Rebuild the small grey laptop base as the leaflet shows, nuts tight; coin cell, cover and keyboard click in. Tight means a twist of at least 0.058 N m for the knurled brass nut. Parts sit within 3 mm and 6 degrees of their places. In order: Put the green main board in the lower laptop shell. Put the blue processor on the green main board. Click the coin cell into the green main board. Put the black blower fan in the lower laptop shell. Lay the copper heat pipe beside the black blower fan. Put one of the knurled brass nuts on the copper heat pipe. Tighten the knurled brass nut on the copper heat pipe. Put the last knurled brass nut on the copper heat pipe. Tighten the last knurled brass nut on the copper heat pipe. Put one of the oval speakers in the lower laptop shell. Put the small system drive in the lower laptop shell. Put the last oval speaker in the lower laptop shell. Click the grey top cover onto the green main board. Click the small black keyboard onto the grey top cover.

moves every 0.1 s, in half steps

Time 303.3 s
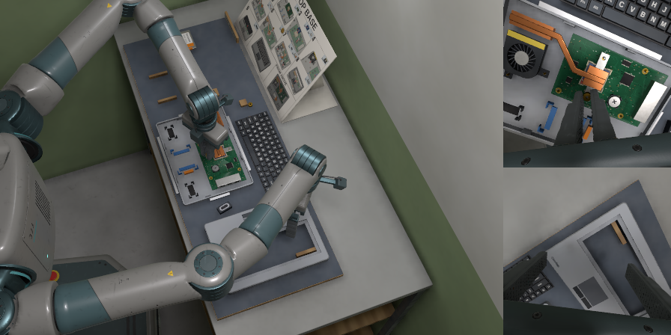C562 R534889425500600500466500406128e479820359 L471910480500600500571500429012e422808540

L499498498500646500500
L499498498500646500500e507496494
L499498498500646500500
L499498498500646500500
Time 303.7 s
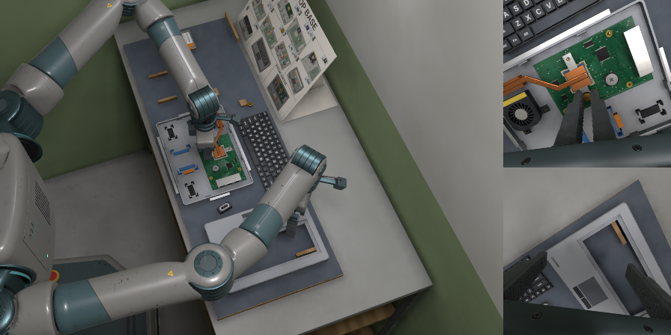C562 R534890425500600500466500406128e479820359 L471910480500600500495500400012e422807540

L498498499502646499500e507496494
L498498499502638499510
L498498499500598500509
L498498499500554500500
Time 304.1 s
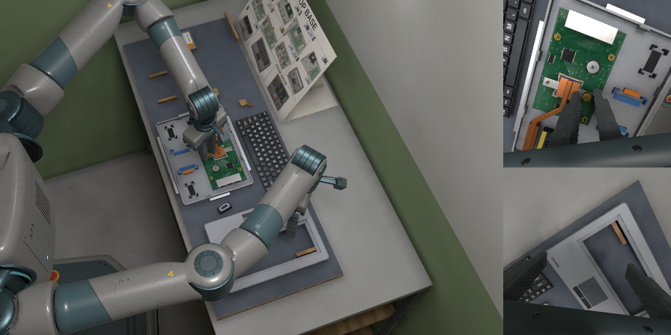C562 R534889425500600500466500406128e479820359 L471910480500600500431500427021e422807540

hold
L498498499500498500500
L499498496500458500500
L499498496500414500500e505498496
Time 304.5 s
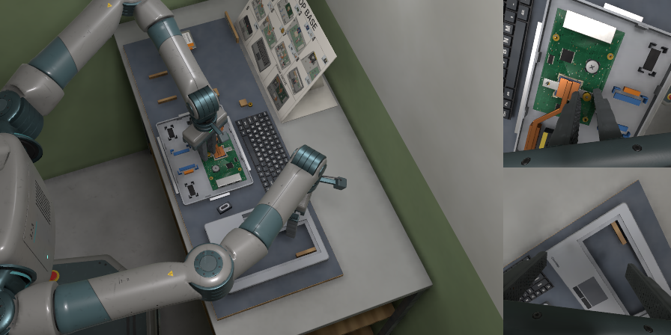C562 R534889425500600500466500406128e479820359 L471910480500600500437500423021e422807540

L499498498500382500500
L498496499500370500500
L498496499500366500500
L498498499500366500500e502504499
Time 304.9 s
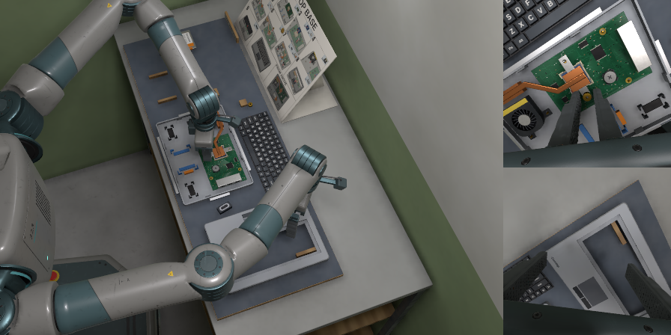C562 R534889425500600500466500406128e479820359 L471910480500600500505500400021e422807540

L498498499500366500500
L499498496501366498500
L499498496502364499500
L497498497500364500500e505506496
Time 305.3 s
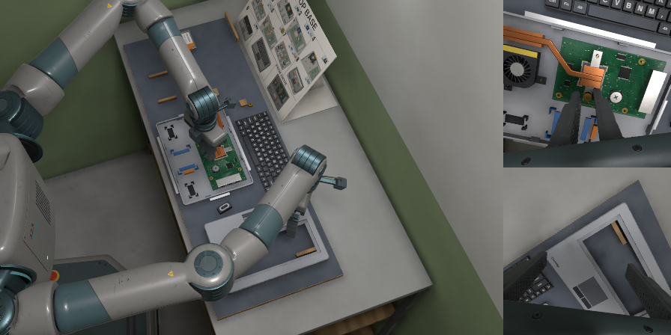C562 R534889425500600500466500406128e479820359 L471910480500600500574500432021e422808540

L498498499500364500500
L498498499500366500500
L498498499500366500500e502506499
L499498498500366500500
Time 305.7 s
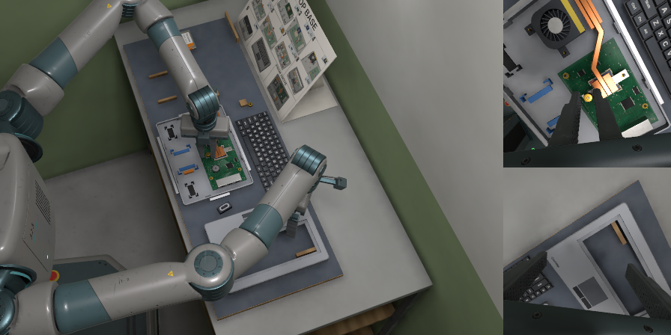C562 R534889425500600500466500406128e479820359 L471910480500600500600500503021e421809541

L499498498499364498500
L499496498500364500500e505504496
L498496499500364500500
L498496499500366500500
